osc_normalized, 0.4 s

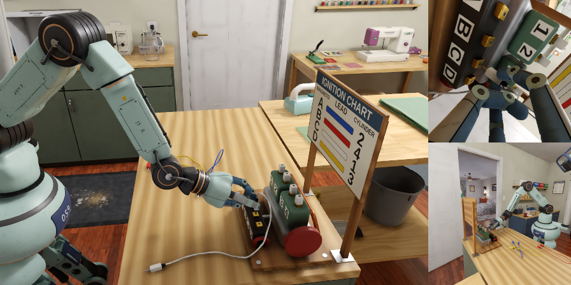R 637 -191 971, 88 -1 -47, 47 -3 88, 18, tips 0 28 103, 11 -2 144, -12 -2 144. Base. Camera 452 -806 1514, 11 86 -50, 99 -13 -1

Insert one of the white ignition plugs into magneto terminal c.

[0.002, 0.002, -0.081, 0.000, 0.000, 0.000, 0.71, 0.000, 0.000, 0.000, 0.000, 0.000, 0.000, 0.000, 0.000, 0.000, 0.000, 0.000, 0.000]
